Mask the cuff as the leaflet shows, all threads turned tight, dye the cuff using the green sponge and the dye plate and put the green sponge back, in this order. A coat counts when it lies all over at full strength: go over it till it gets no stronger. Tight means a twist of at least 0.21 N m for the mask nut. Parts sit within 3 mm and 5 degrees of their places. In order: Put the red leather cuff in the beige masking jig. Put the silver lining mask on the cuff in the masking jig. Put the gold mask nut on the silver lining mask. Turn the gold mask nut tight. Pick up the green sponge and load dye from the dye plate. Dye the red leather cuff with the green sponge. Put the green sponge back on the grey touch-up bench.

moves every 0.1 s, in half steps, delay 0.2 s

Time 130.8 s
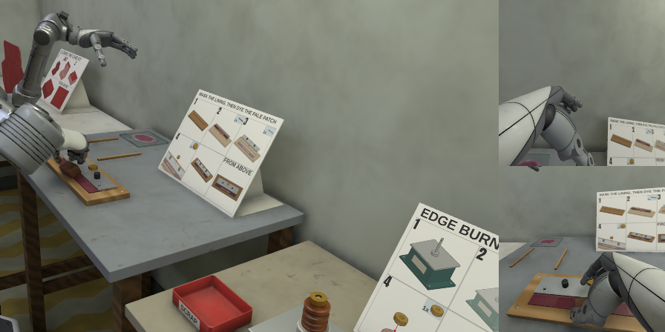C520 R379619573470580552587500550030t513519634i516583635m507547580r489543571e404567453 L397551640572556459438526426104t509510633i525388635m507387635r489387631e302608642

R505498487
R503498493
R501498496
hold
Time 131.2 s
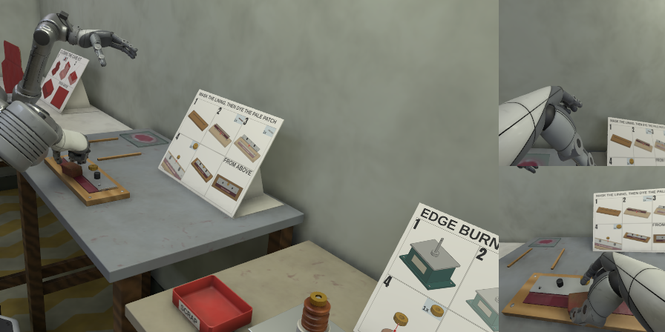C520 R381619570470580552587500550030t513519634i516583635m507547580r489543571e403565449 L397551640572556459438526426104t509510633i525388635m507387635r489387631e302608642

hold
hold
R498510499
R501520498
R501526498
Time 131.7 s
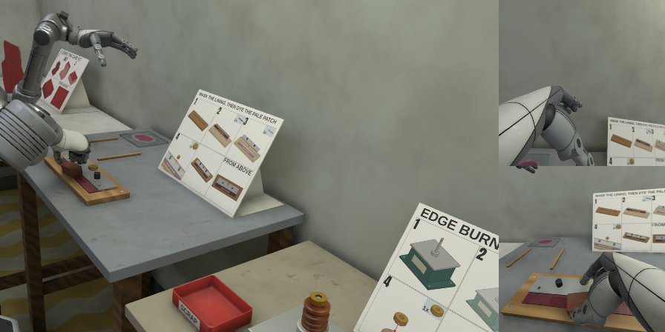C520 R381620570470580552587500550030t513519634i516583635m507547580r489543571e403565449 L397551640572556459438526426104t509510633i525388635m507387635r489387631e302608642

R498526499e497512503
R498524499
R498518499t501502500i500498500
R498510499t501506500i500495500
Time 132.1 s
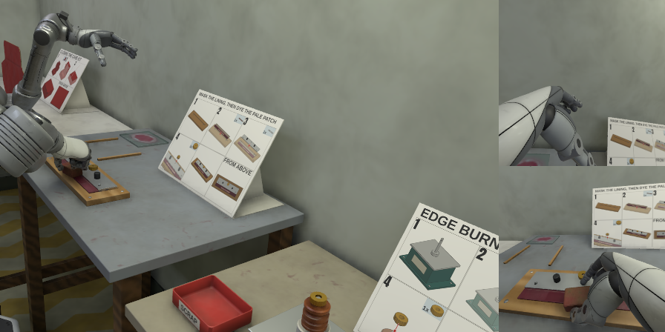C520 R381625569470580552587500550030t513519634i516583635m507547580r489543571e402568449 L397551640572556459438526426104t509510633i525388635m507387635r489387631e302608642

Rt502509500i500492500
R497500501t502510500i500490500
Rt502511500i500489500
Rt500504499i500495499
